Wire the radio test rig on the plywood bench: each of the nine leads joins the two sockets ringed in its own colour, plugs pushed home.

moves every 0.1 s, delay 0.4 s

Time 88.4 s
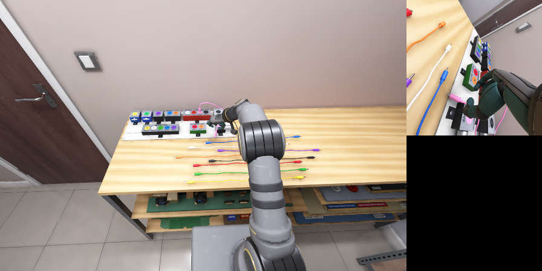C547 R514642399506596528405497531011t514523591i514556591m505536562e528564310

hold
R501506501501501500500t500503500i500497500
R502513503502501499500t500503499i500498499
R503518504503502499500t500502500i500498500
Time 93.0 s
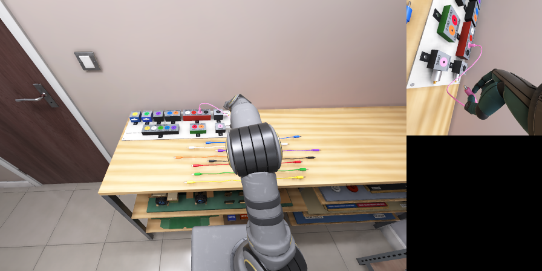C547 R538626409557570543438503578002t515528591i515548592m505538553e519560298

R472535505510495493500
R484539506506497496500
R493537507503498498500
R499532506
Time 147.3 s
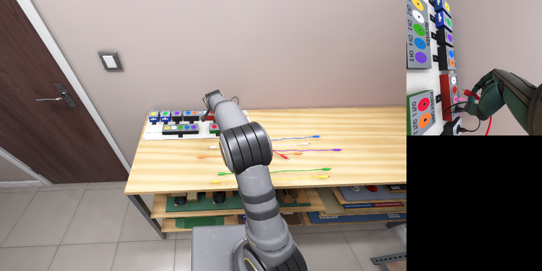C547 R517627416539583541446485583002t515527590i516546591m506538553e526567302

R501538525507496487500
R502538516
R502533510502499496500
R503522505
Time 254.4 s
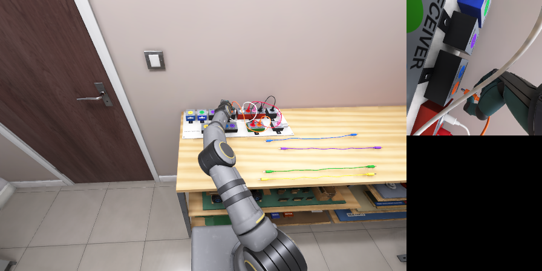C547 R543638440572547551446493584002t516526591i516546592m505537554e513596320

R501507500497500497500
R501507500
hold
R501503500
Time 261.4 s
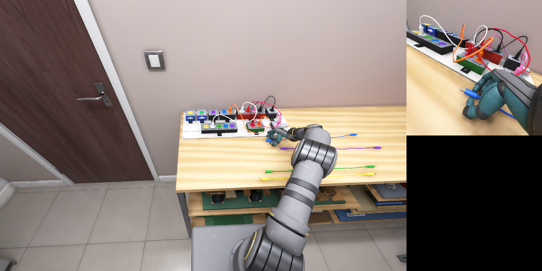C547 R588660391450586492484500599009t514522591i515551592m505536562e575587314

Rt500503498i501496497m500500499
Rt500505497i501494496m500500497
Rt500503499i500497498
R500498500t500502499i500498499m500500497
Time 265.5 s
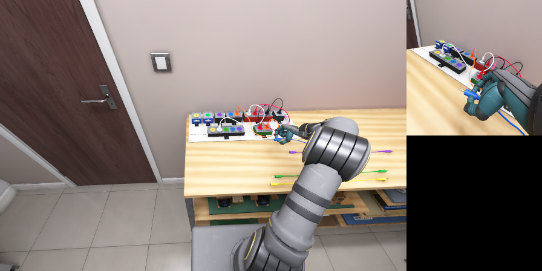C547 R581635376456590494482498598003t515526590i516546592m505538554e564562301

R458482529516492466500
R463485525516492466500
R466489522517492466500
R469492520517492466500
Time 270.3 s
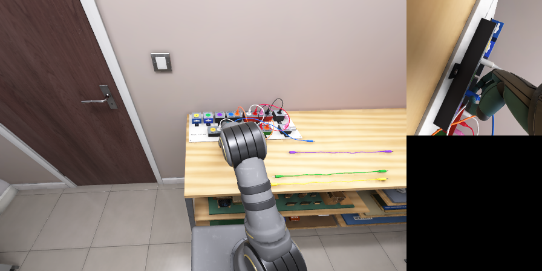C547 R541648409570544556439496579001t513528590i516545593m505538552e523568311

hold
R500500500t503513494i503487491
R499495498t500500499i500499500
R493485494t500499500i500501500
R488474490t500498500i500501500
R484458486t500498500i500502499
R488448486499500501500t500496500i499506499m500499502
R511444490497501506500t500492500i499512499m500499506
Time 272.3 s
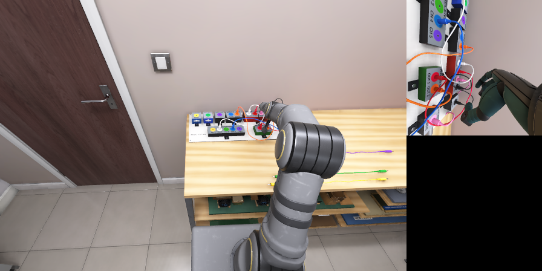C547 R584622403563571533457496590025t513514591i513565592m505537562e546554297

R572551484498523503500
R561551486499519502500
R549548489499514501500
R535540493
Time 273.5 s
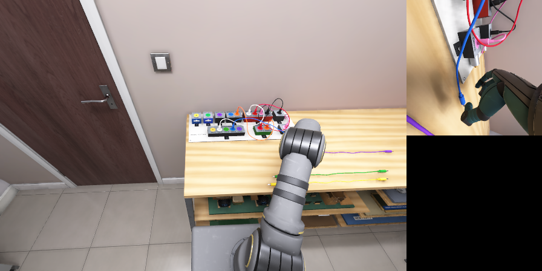C547 R634652393562578496506500600025t513514591i513565592m505537562e561576316

R505505500t501504500i501495500
R509511500
R513516500i501495500
R514516499500500501500t500502500i500495500
R512514499t500502500i500495500
R509511499t500502500i500495500
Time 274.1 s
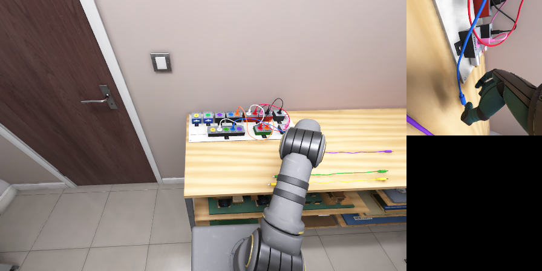C547 R635652393562578497506500600022t513515591i514563592m505537562e561577316

R506508500t501503500i501495500
R504505500t501504500i501495500
R503503500t501504500i501495500
R503503500t500504500i500495500
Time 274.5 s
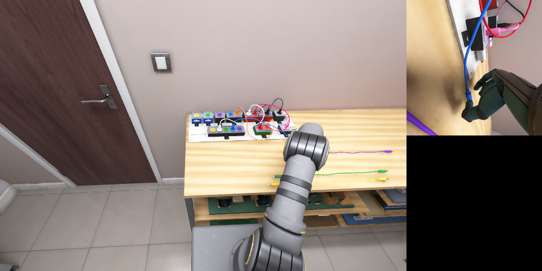C547 R639657393562579496506500600015t514519591i514556592m505537562e565580316

R502502500t500504500i500495500
Rt500504500i500495500
Ri501495500
Rt500499499i500499499
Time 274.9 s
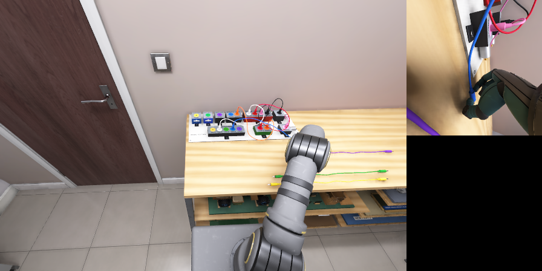C547 R640659393562579496506500600008t515523591i515551592m505537562e567582316

Rt501502498i501497498m500500499
Rt501506496i501495496m500500497
Rt501508496i501493496
Rt500506498m500500497
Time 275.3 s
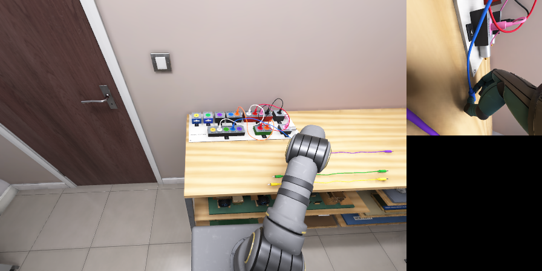C547 R640659393562579497506500600003t514526591i516547592m505537562e568583316

Rt500507498i501492497m500500497
R500499500
R499492500t501507497m500500497
R498482500500500501500
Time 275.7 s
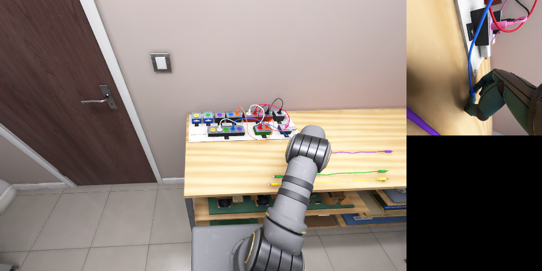C547 R640659393562579497506500600003t515526590i516546591m506537559e568583316

R494470501500500503500t501506497i502494496m500500498
R487461501501500506500t500504498i501496497m500500498e489478492
R473454503502501511500t500503499i501497498m500501498e483471489
R459448505504502517500m500501499
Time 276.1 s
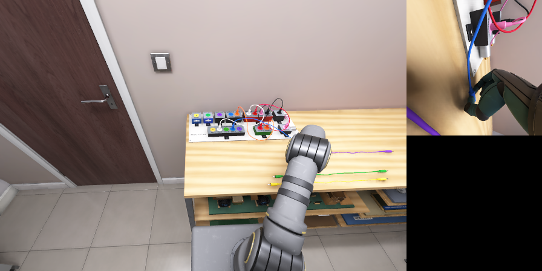C547 R640659393562579496506500600003t514526590i515546592m506537556e568582316

R446443507505503522500
R438442507505503526500i500496498m500500501
R432446509505504529500t501504498i501495497
R427453512506504532500t501505498i501494497m500500499
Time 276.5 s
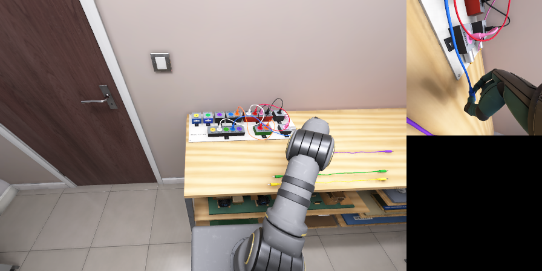C547 R635647393556583497506499600003t515526590i516546592m506537554e565576314

R424464516506504534500i501494496
R422475519507504536500t501506498i501493496
R422484524507504536500t500507497i501492495
R423491527507504537500
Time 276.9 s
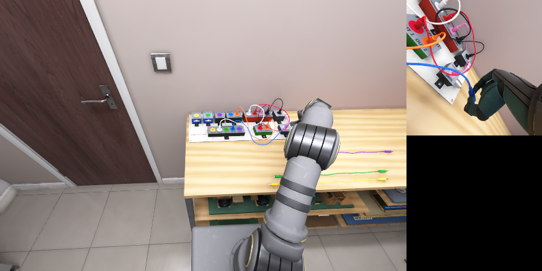C547 R616631396532595501511496599003t515526590i516546592m506538554e558566308

R425495532507505537500t501509497
R428498536507505537500i502491495
R431501540507505537500
R433503543508504537500
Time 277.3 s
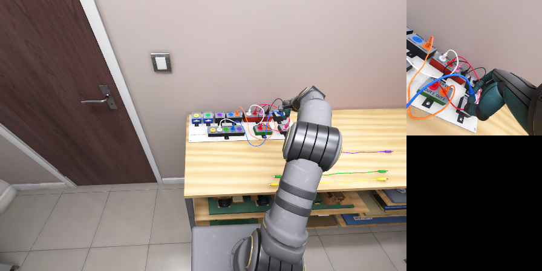C547 R591623402495600507517494598003t515526590i516546592m506538553e555562305

R435506546508504537500
R438509547508504535500
R448516543507504530500
R458524536505504524500
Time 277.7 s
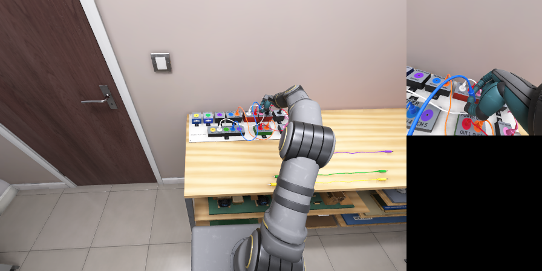C547 R567622413458590515525495597003t515526591i516546592m506538553e555565308

R470532527504503517500
R480537520502502511500
R488536513
R493531508t500506498i501493496
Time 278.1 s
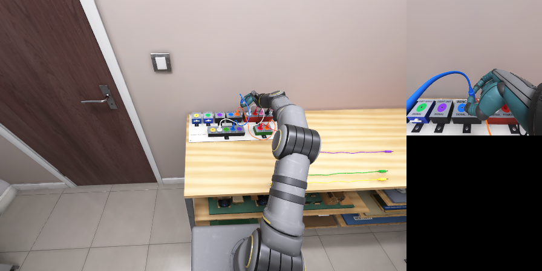C547 R547625427430568523530498595003t515526591i516546592m506538553e556574316

R497521505t500504498i501495497
Rm500500501
R500505501
hold
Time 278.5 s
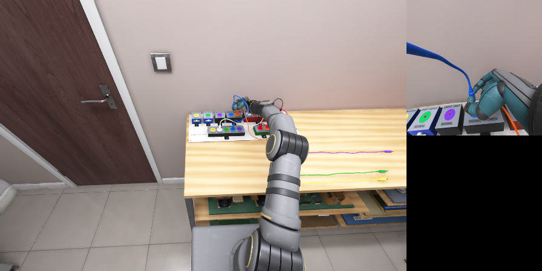C547 R540635434423559526532500595003t515526591i516546592m506538553e557585322

hold
hold
R500504500500500499500
R500507500500500498500
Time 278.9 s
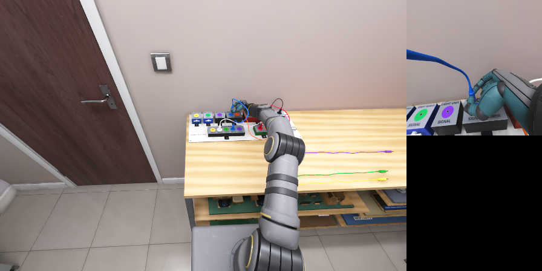C547 R540639435423558526532499595003t514526591i516546592m506538554e557589323

R500509500
R500509500
R500508500500500499500
R500507500
hold
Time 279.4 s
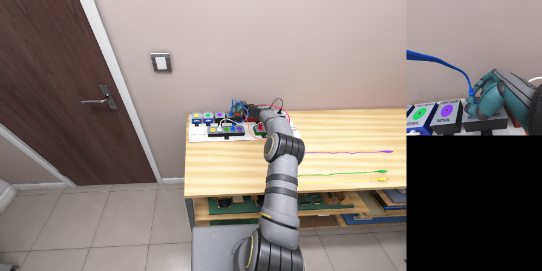C547 R539641435424559526532499595003t514526591i516546592m506538554e557590324

hold
hold
Ri501494497m500500501
Rt501506498i501493496m499500500
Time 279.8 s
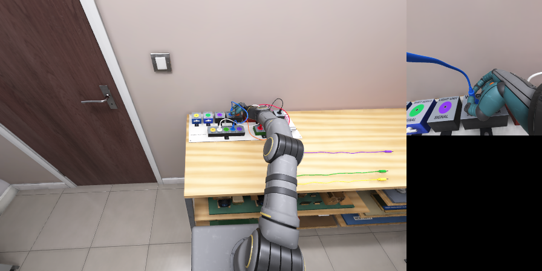C547 R539643435424560526532499595003t514526591i516546592m506538554e558591324

Rm500500499
Rt501507498i502492496
Rt501508497i502491495
hold
Rt501509497
Rt501508497
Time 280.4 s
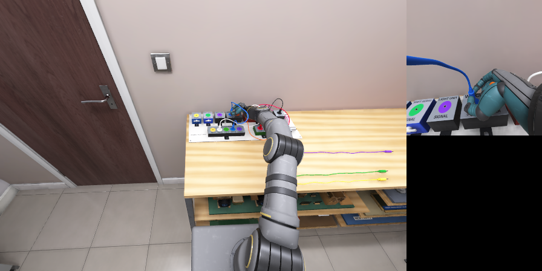C547 R539643435424560526532499595003t515526591i516546592m505538554e558591324

R501500500
hold
hold
Rt502515493i500487490m500500501
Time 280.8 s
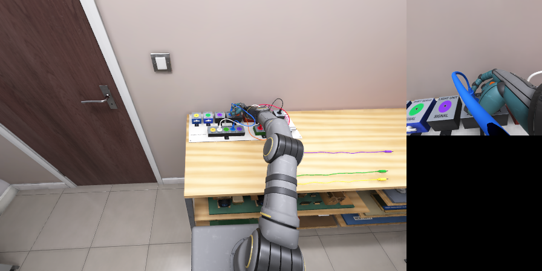C547 R539644435424560526532499595003t515526591i518545592m506538553e558591324

R501501500t503522487i502481483
R501503500t504525485i503479481
R501506500t504526484i504478480m500500499
R501509500i505478480
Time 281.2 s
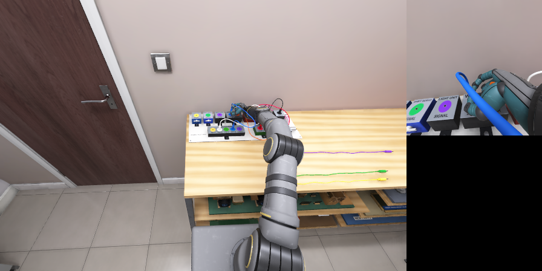C547 R539644435424560526532499595003t515526591i518545592m506538553e558591324

R501511500
R502511500
R502512500
hold
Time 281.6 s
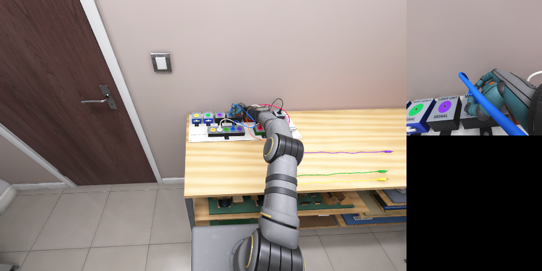C547 R539644435424560526532499595003t514526591i516545592m506538554e558591324

R501508500
hold
hold
hold
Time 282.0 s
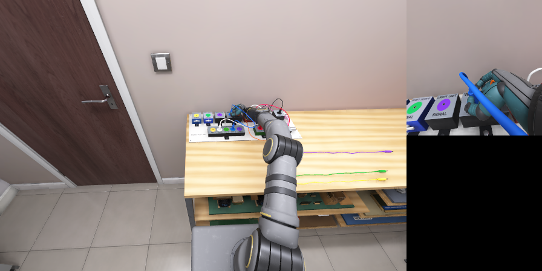C547 R540646435424560526532498595002t514526591i516545592m506537553e558593325

hold
hold
hold
hold
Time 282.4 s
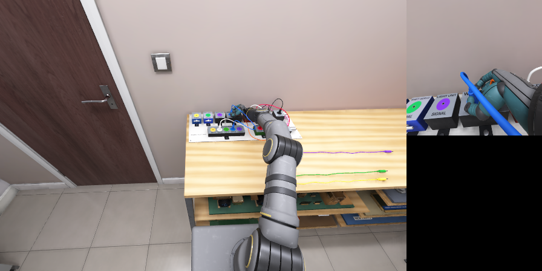C547 R540646435424560527532498595002t515526591i516545592m506537553e558593325

hold
hold
hold
hold
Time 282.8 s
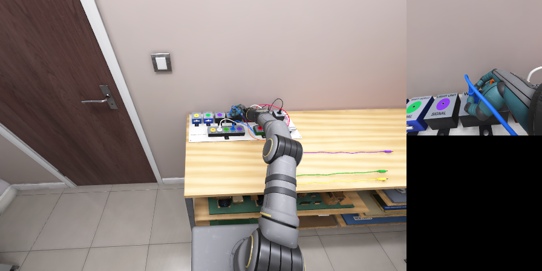C547 R540646435425560527532498595002t515526591i516545592m506537553e558593325

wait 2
R501503500t503520488i504482486
R502499500t501507497i501493496
R505491498t500499500i500501500
R510483497t500498500
R516470495t500497500i500502500
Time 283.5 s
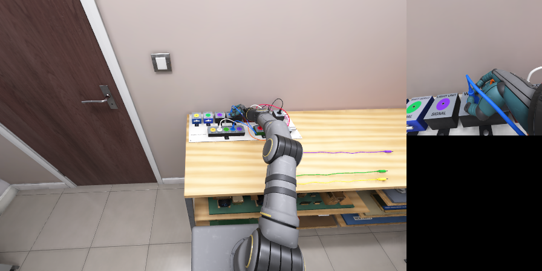C547 R540646435425560527532498595002t515526591i516545592m506537553e558593325

R522459493t500497500i500502500
R529449487501499501500t500495500i499507500m500500501e504472487
R537443481501497501500t499492499i498512499m500499505
R548452468502492502500t499488500i498516499m500500506
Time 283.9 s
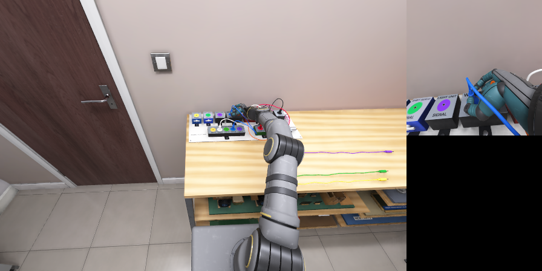C547 R540643434424560526532499595005t514525591i516547593m506537553e558592324

R558467457502488502500t499492500m500500505
R565482448502486501500t499497500m500500504
R568491443501485499500m500500503
R568497441499486496500
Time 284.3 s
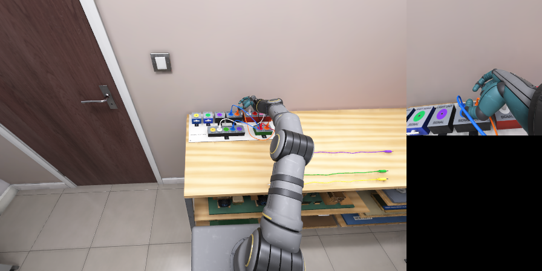C547 R549629430424559525530498595016t514518591i515556592m506537556e559584321

R568503441498487492500
R568510441498488488500m500500501
R567516442497489484500
R566524443497491482500
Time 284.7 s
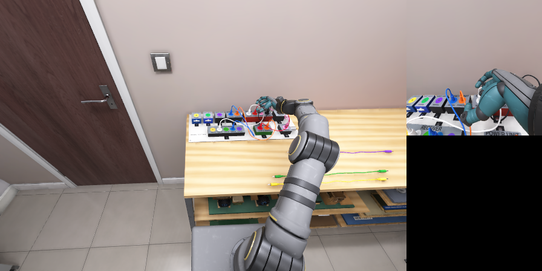C547 R568622415421559516517497598026t513513591i514565592m505537561e568579314

R564530446497493480500
R561537449498495479500
R557541452498496478500
R545544460499496481500
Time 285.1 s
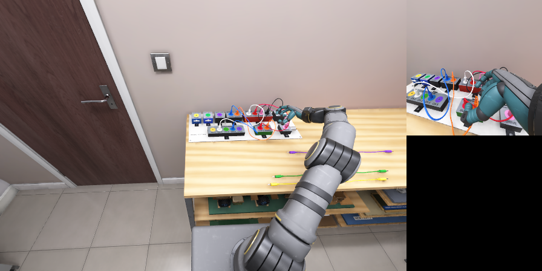C547 R590626397428569505504497600025t513513591i514565592m505537562e577580308

R532544469499497485500
R516540480499498491500
R505533489
R500521496
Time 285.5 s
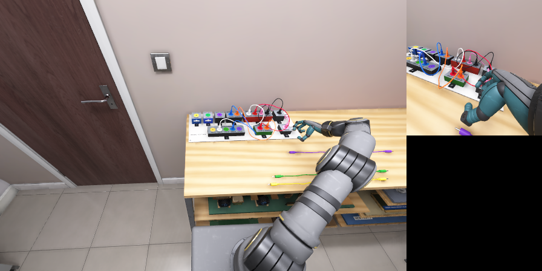C547 R609637381444583500499499600025t513513591i514565592m505537562e582580304

R498512499
R499505500500500499500
hold
hold
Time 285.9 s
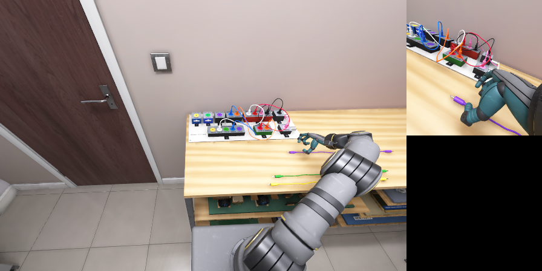C547 R615650374453588498496500600025t513513591i514565592m505537562e585582302

hold
hold
hold
hold
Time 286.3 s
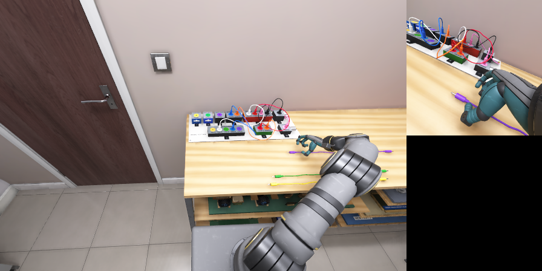C547 R615652374454589498496500600025t513513591i514565592m505537562e585582302

R499499501
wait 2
R496506500500500501500t501505500i500495500
R493512500500501502500
R490518500500501503500i501495500
R490519500500501503500i501495500
R491517500i500495500
R493513500499501502500t500501500i500495500
R495509500t500503500i500495500
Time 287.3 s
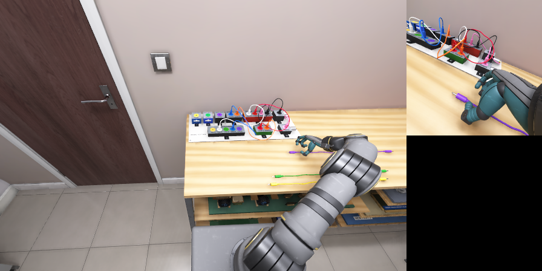C547 R614653375453588498496500600021t513516591i514562592m505537562e585582302

R496506500t501504500i501495500
R497504500t501504500i501495500
R497503500t501504500i501495500
Rt500504500i500495500
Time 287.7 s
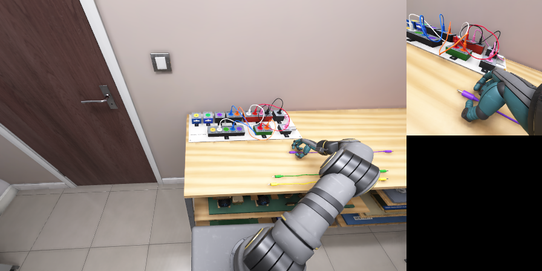C547 R611658374451587499497500600016t514518591i514556592m505537562e585583302

Rt500504500i500495500
Rt500504500i501495500
R500500500t500502499i500499499
Rt500502498i501497498m500500499
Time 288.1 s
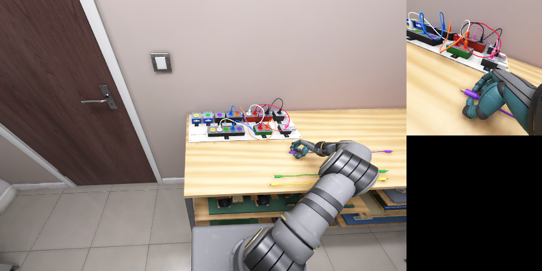C547 R610660374450587498498501600008t515523591i515550592m506537562e585584303

Rt500504497i501495496m500500497
Rt500507496i501492495
Rt501505498i501494497m500500497
Rt501506498i501494498m500500497
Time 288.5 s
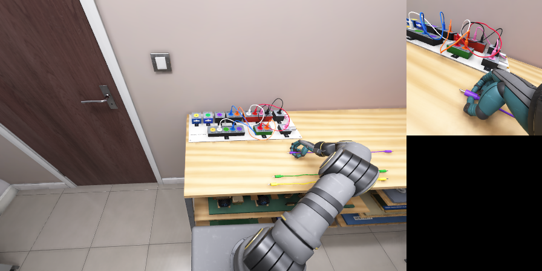C547 R610660374450587498498501600004t515526591i516547592m506537562e585584303

R500498500
R499491500i501494497m500500497
R498482501501499499500
R495471503502499495500
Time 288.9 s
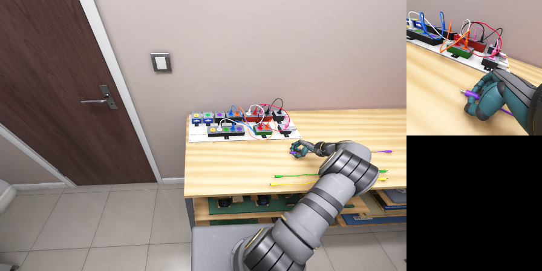C547 R610660374450587498498501600002t514526590i516545591m506537559e585584303

R490463505503498490500m500500498
R483458510504497482500
R475456513506496474500
R470457515507495469500t501507497m500501498
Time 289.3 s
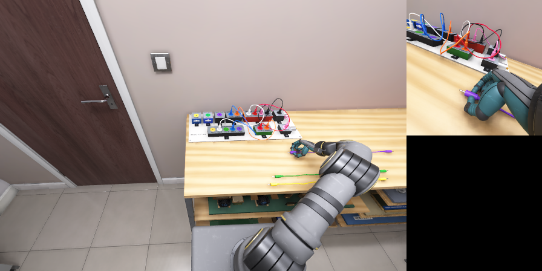C547 R609658374450587499498500600002t515526590i516545592m506537556e585583302

R467458516508495466500t501508497i502493496
R467462516509495465500
R466466517509495465500t501509497i501492496
R466472517509494465500i499491495
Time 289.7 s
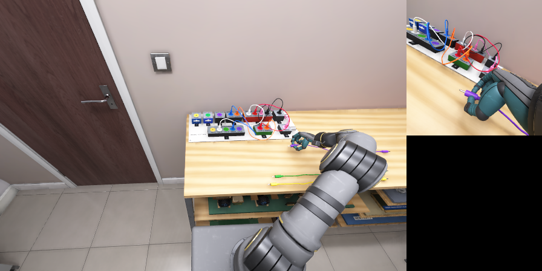C547 R606647377464593501495497600002t515526590i516545592m506537554e577571300

R465477518508494465500
R464483518508495465500t501507497i499493496
R463486519508495465500t502505498i499495497
R461488521509495466500t501504498i499496498m500500501
